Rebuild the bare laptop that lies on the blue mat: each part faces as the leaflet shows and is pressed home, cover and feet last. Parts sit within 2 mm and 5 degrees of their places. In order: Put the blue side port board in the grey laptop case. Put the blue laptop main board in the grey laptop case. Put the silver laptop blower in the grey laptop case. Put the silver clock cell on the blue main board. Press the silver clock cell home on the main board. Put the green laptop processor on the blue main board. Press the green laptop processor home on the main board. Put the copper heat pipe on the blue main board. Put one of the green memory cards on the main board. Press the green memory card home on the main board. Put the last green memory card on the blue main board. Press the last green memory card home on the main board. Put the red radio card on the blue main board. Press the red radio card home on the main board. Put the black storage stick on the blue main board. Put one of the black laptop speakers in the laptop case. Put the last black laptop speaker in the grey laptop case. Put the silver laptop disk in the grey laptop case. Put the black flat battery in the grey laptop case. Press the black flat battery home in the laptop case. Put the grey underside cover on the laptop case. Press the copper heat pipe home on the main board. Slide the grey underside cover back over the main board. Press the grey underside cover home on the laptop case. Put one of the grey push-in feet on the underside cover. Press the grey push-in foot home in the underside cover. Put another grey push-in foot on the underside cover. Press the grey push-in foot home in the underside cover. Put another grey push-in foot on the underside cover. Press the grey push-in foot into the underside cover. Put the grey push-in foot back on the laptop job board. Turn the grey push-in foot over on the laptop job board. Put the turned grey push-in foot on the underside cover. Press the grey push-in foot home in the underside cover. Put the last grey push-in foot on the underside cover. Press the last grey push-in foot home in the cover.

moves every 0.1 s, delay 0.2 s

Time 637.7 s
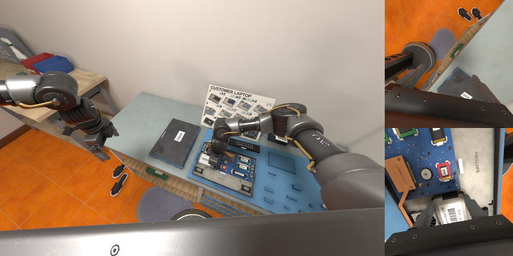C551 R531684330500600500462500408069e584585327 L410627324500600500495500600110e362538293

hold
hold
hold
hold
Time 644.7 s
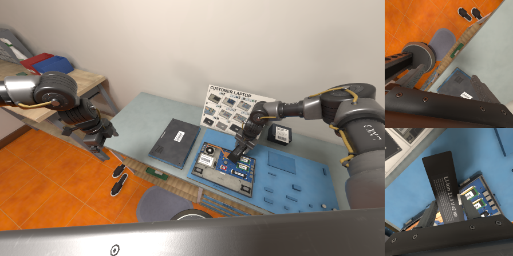C551 R571673344500600497574498432056e610564322 L409627324500600500495500600110e361538293

R474499470501458501500
R474500469501458501500
R473500469500459501500
R474500469500458501500e486511504
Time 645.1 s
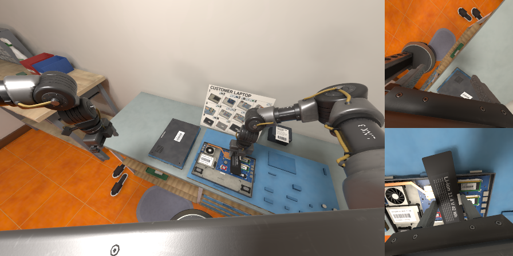C551 R561673332500600498599500485056e606565323 L409627324500600500495500600110e361538292

R475499471501458501500
R477499473501459501500
R479500475500459500500
R481500478500461500500
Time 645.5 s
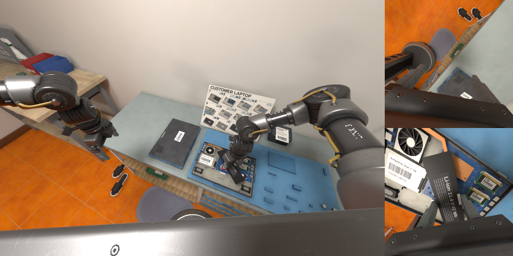C551 R552673320500600499591501542056e600568326 L409627324500600500495500600110e362538293

R483500481500466500500
R485501484501473500500
R488503486501480500500e483504504
R491505489500488500500
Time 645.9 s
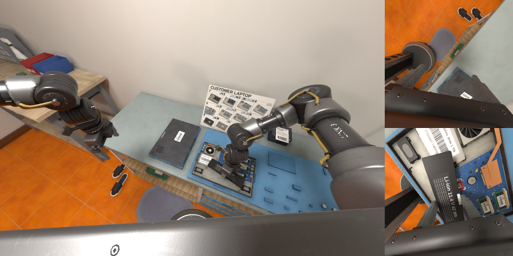C551 R544673311500600499557501582056e592570329 L410627324500600500495500600110e362538293

R494506493500494500500
R496507496
R498508498
R499508500e503511496
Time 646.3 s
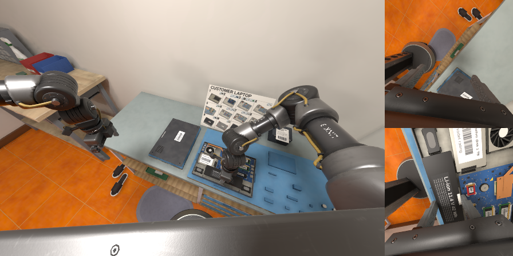C551 R541675307500600500539500592056e586572330 L410627324500600500495500600110e362537293

R499506500e506514494
R499504500e507511495
R499502500e504506497
R499501500
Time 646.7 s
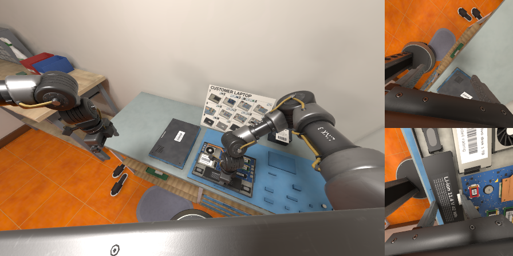C551 R540679306500600500538500592056e587576328 L410627324500600500495500600110e362538293

hold
hold
hold
hold
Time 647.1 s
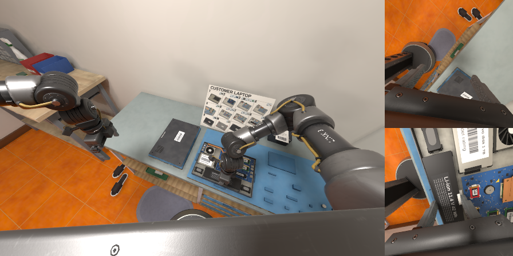C551 R540680306500600500538500592056e587578328 L410627324500600500495500600110e362538293

hold
hold
hold
hold
R500500500
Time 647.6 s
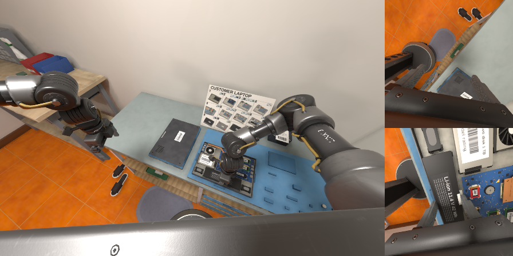C551 R540679306500600500538500592056e588578328 L410627324500600500495500600110e362538293

hold
hold
hold
hold
